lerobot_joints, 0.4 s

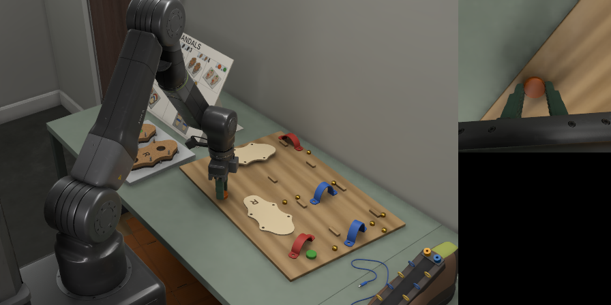R joints -24 52 94 0 34 -105, 516 135 30, 0 0 -100, 77 64 0, 31. Torso joints 496. Base. Camera -298 -968 1071, 50 66 -55, 79 -61 -1
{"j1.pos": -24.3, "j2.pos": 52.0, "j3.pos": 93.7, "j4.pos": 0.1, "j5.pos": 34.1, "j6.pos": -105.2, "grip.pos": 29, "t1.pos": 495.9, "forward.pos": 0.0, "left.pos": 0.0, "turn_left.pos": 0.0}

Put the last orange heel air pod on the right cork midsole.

{"j1.pos": -26.1, "j2.pos": 48.6, "j3.pos": 94.3, "j4.pos": -0.1, "j5.pos": 37.0, "j6.pos": -103.3, "grip.pos": 20, "t1.pos": 495.9, "forward.pos": -0.1, "left.pos": 0.2, "turn_left.pos": 0.0}
